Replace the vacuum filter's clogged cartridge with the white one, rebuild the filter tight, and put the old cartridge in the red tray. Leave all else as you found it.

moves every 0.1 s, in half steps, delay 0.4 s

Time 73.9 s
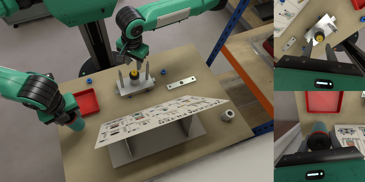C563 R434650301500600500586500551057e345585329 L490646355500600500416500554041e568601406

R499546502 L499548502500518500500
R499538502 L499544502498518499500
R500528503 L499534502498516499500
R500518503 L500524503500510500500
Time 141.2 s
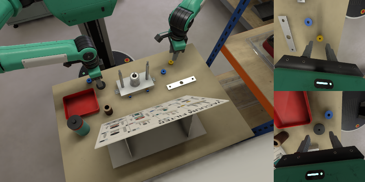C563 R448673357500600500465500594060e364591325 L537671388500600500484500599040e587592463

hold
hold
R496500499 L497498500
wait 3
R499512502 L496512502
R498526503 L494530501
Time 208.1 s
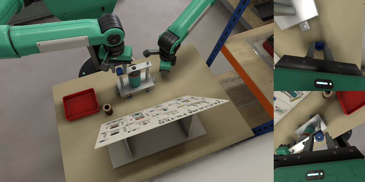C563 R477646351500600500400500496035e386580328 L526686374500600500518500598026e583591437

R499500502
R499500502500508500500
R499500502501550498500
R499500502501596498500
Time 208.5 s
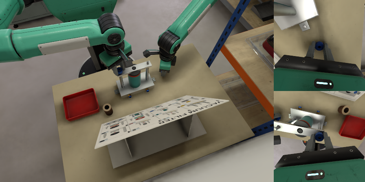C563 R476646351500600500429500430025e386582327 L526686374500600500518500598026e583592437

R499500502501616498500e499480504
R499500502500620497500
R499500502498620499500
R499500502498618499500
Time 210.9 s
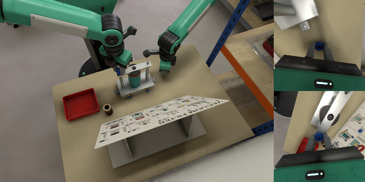C563 R476647351500600501580500440025e393549343 L526686374500600500518500598026e583592437

R499496502500498500511
hold
hold
hold
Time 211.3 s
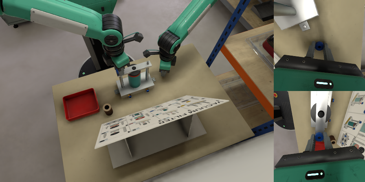C563 R476647351500600500556500417025e394546345 L526686374500600500518500598026e583592437

R496500502500492500500 L497496500
R496500502500450500500 L497480500498498499500
R497500500500406500500 L497462500498494499500e500480507
R497498500500384500500 L498442503500492500500e501472516
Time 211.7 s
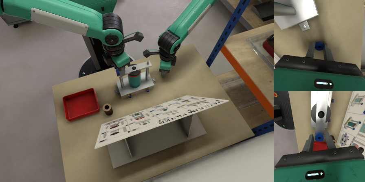C563 R477646351500600500557500418036e394546345 L526686374500600500518500598026e583591437

R497498500500382500500 L498430503502490501500e500470517
R498498503500382500500 L498418503502488501500
R499500502500380500500e493538477 L496410505500488500500
R497500500498380499500 L495408506500488500500
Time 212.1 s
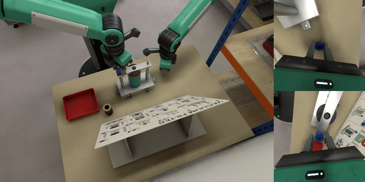C563 R477646351500600501582500443036e392550342 L526683374500600499516501599026e583589438

R497498500498378499500 L493406510500488500500
R496500502500382500500 L492410514501488498500
R498500503502382501500 L491412516501488498500
R499498502500380500500e498532486 L491422516502488501500e494472518
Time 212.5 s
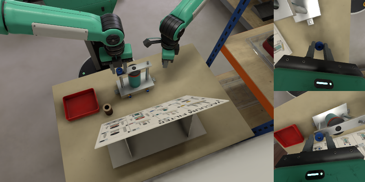C563 R477646351500600501596500527036e390559336 L526666374500600500508500600026e583583443

R497498500500380500500 L492436514502490501500e495474514
R496498502500380500500 L494454511500494500500
R497498500500380500500 L495468506500496500500
R497500500500382500500 L498484503
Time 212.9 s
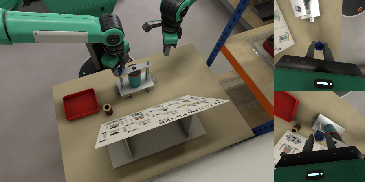C563 R477646351500600500539500592036e388567332 L525647376500600499499501600026e583577448

R499500502500380500500e500524493
R499500502499380502500
R498498503499380502500 L496498502
R496498502500382500500
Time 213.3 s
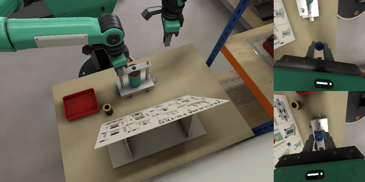C563 R476646351500600500453500588036e387573330 L524636379500600500493500600026e582573451

R497498500502380501500
R497500500502380501500e501520496
R499500502500390500464
R498498503500428500500
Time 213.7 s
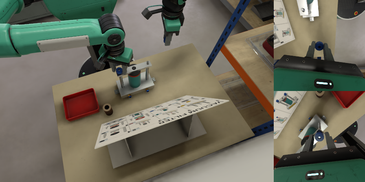C563 R477646351500600500402500518036e387578328 L524636379500600500493500600026e582573452

R496498502
R498498503500496500500
R498498503500508500500
R498498503500550500500
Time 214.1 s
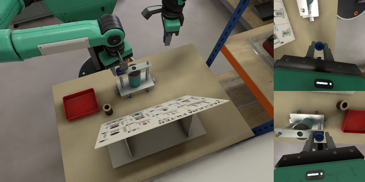C563 R477646351500600500422501438035e386583327 L524636379500600500493500600026e582573451

R498498503498594499500
R499498502498616499500e504478505
R499498502500620500500
R499498502500622500500
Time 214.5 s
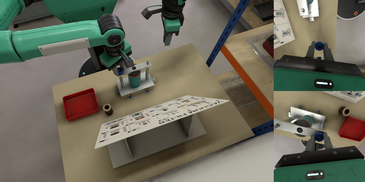C563 R477646351500600500429500430025e386583327 L524636379500600500493500600026e582573452

R499498502498620499500e502478507
R499498502498620499500
R499498502498620499500
R499498502500620497500e501474508
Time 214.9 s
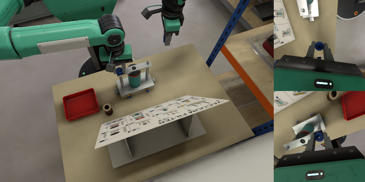C563 R477647351500600500400500500025e387579328 L524636379500600500493500600026e582573451

R499498502500620497500
R499496502498620499500
R499496502498620499500e506470512
R499496502498620499500
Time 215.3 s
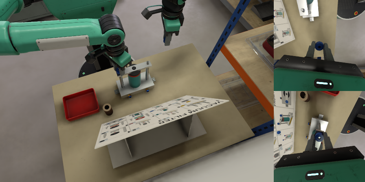C563 R477647351500600500437499578025e387575330 L524636379500600500493500600026e582573452

R499496502498620499500
R499496502498620499500e508466516
R499496502498620499500
R499496502497620500500
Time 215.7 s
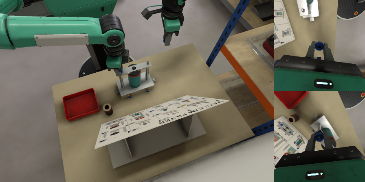C563 R477647351500600501521499598025e388568332 L524636378500600500493500600026e582573452

R499496502497620500500
R499496502498622499500e515458526
R499496502500622500500
R499496502500622500500
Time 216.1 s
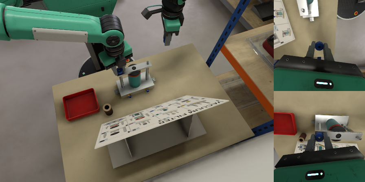C563 R477647351500600501589499545025e389561335 L524636379500600500493500600026e582573452

R497496500498616499500
R497496500500574497500
R497496500501528498500
hold
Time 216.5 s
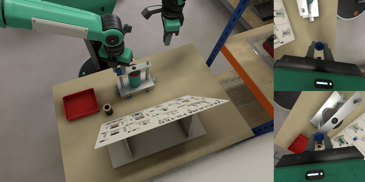C563 R477647351500600500592500460026e392553340 L524636379500600500493500600026e582573452

hold
R497496500500504500515
hold
hold
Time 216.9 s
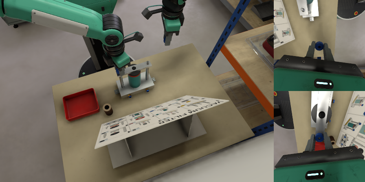C563 R477647351500600500559500419025e394547344 L524636379500600500493500600026e582573451

hold
R496496502 L496498499
R496478502 L487494490500498500500
R496458499500500500512 L473490479
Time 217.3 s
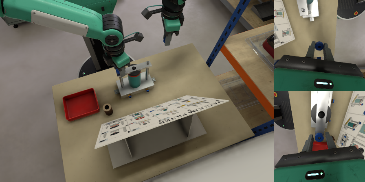C563 R477647351500600500557500418040e394547344 L524636379500600500493500600026e582573451

R492452494 L458486466500496497500
R488460486 L448484456498492499500
R481476468500502500500 L441484448500490500500e466466426
R475494451500504500500 L439484448500490500500e461466425
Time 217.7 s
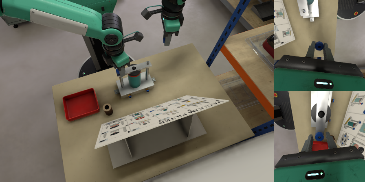C563 R477645351500600500557500418040e393547345 L523635378500600500492500600026e582572450

R467522437500506500500 L447490457500492500500e467478437
R462548431500506500500 L463498469499494502500e477488457
R460564430 L479506481e488498473
R464570432500504500500 L489510492
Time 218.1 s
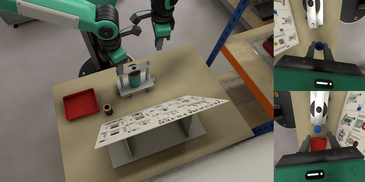C563 R475637347500600500556500417052e388544345 L513633369500600500487500599026e576566437

R468566443498504499500 L492512497
R475556456497504500500 L494512501
R483540472 L496508502
R491528486500502500500
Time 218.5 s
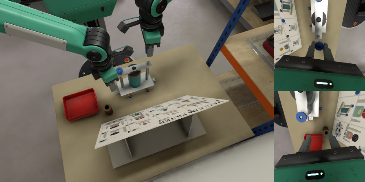C563 R467646333500600501553500415052e382550340 L505632361500600500483500598026e570562427

R495514494
hold
hold
hold
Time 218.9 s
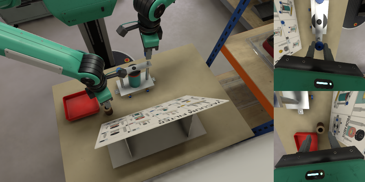C563 R462658323500600500551500414052e381558335 L504635361500600500483500598026e570563425

hold
R497516500 L499508502500492500500
R497534500 L500520500500484500500
R497550500 L500532500500478500500
R497554500 L500534500500476500500
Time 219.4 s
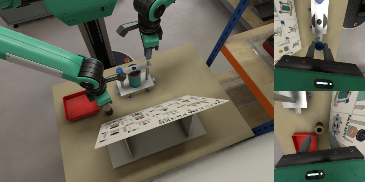C563 R462660322500600500551500414052e380559335 L504635361500600500483500599026e570563425

R498548503 L499530502500480500500
R498538503e518518496 L498522503500484500500
R496524502e514512498 L498514503500488500500
R499512502e510510497 L499508502
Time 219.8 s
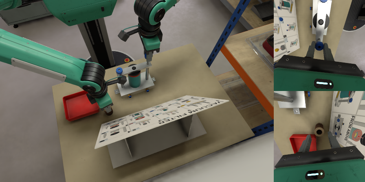C563 R461667322500600500551500414052e382563333 L505639361500600500473500596026e570565424

R499506502e505510496 L497502500498496499500
Re502508497
L497498500500500500500
hold
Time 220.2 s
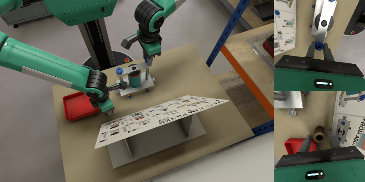C563 R461676322500600500551500414052e385566332 L505645361500600500461500592026e570566423

L499498502
hold
L499504502
L499508502
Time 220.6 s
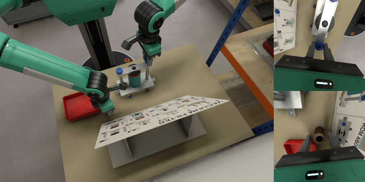C563 R461677322500600500551500414052e385567332 L505645361500600500459500591026e570566423

L499508502
L499504502500504500500
L499502502498524499500
L499502502498548499500
L499502502501578498500e502512494
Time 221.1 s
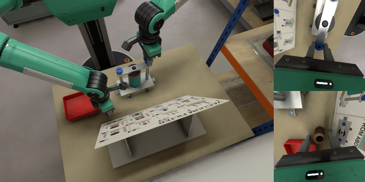C563 R461677322500600500551500414052e385567332 L505646361500600500460500592026e570567423

L499502502500602497500
L499502502498612499500
L499502502500612500500e505520496
L500502503501612498500
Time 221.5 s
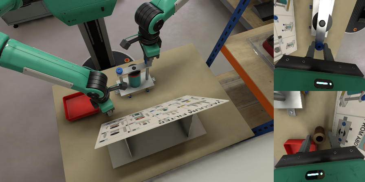C563 R461677322500600500551500414052e385567332 L505647361500600500476500597026e571568423

L500502503501616498500
L502502501501616498500e505518496
L502502501500614497500
L502502501500614497500
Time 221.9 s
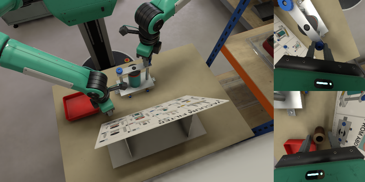C563 R461677322500600500551500414052e385567332 L505647361500600500552500586026e572571422

L502500501501614498500e504516495
L502500501501614498500
L502500501500616497500e502512497
L502500501500614497500
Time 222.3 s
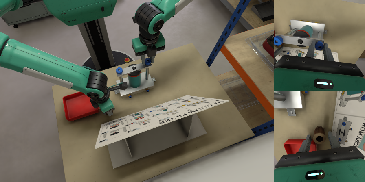C563 R461677322500600500551500414052e385567332 L505647361500600500598500518026e573575422

L503500500500614497500
L501500498500616497500e502516494
L501500498500614497500
L501500498498614499500e499512494
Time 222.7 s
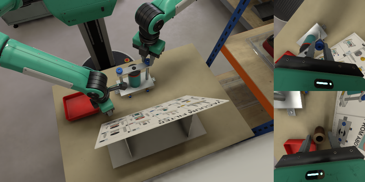C563 R461677322500600500551500414052e385567332 L505647361500600500579500439026e574578422

R500500500500500500460 L501500498498614499500
R499498502500500500460 L500500500498614499500e500508497
R499498502500500500460 L500500500498614499500
R497498500498500499490 L500500500498612499500
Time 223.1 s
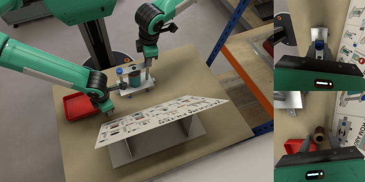C563 R461676322500600500551500414052e385567332 L505647361500600500506500400026e575581421

R497498500498500499490 L500500500498614499500e501516496
R499498502500500500490 L500500500498614499500
L500500500498614499500e500508497
L500500500500616497500
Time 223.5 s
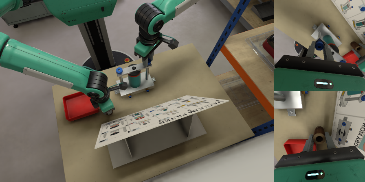C563 R461677322500600500551500414035e385567332 L505647361500600500430500429026e575583421

L500500500500606497500
L500500500500566500500
L500500500498526499500
hold
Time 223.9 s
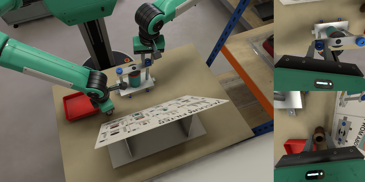C563 R461677322500600500551500414035e385567332 L504647361500600500400500505026e575586421

hold
L500500500498500499511
hold
hold
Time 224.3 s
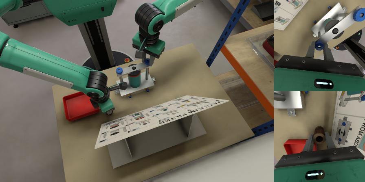C563 R461676322500600500551500414035e385567332 L504647361500600500415500553026e576588421

hold
L498498503500492500500
L499498502500450500500e497490498
L499498502500406500500
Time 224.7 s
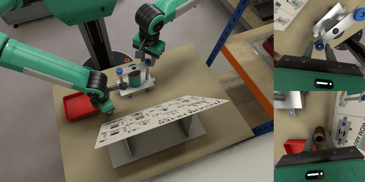C563 R461677322500600500551500414035e385567332 L505647360500600500416500554037e576588421

L497496500500384500500
L497498500500380500500e497488498
L499498502500380500500
L498496503499380502500
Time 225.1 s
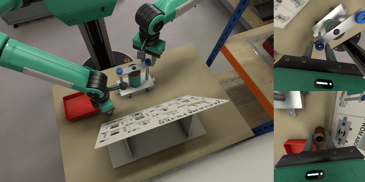C563 R461676322500600500551500414035e385567332 L505647361500600500409500540037e576587421

L498496503499380502500e497490500
L499498502500380500500
L499498502500378500500
L497498500499380502500e497488500
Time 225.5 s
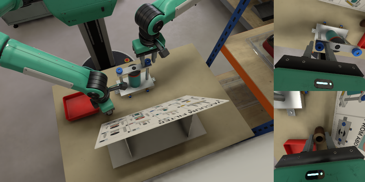C563 R461677322500600500551500414035e385567332 L505647360501600500410501456037e575584421

L499498502497380500500
L498498503500378500500
L496498502500378500500e495486496
L497496500500380500500
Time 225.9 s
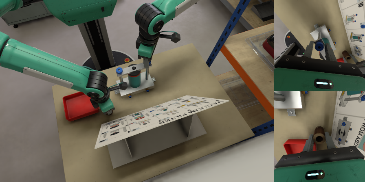C563 R461677322500600500551500414035e385567332 L505647361500600500478500402037e575582421

L497496500500380500500
L499498502499382502500e494488498
L499498502497380500500
L498498503498380499500e492484497
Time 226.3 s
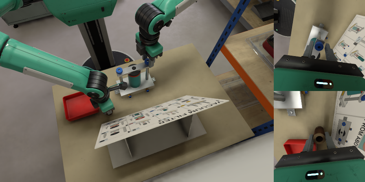C563 R461676322500600500551500414035e385567332 L505647361500600500562500422037e574579422

L496498502500380500500
L497498500500380500500e492482497
L499498502500382500500
L499498502500390500464
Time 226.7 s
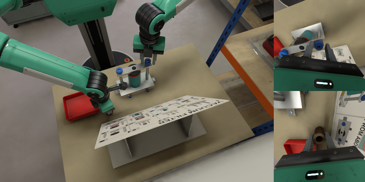C563 R461677322500600500551500414035e385567332 L505647361500600500600500499037e573576422

L497498500499430502500
L499498502500474500500
hold
L497498500500508500500e498496499
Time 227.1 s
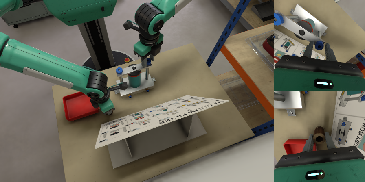C563 R461677322500600500551500414035e385567332 L505647361500600500563500577037e572572422

L497498500500550500500e500502497
L497498500500594500500
L499498502500616500500
L499498502500620500500e505518496
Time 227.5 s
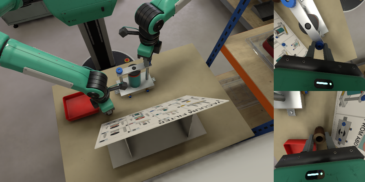C563 R461677322500600500551500414035e385567332 L505647361500600500537500593025e572571422

L499498502500620500500
L499498502500620500500
L500498503500620500500e504516498
L500498503500620500500
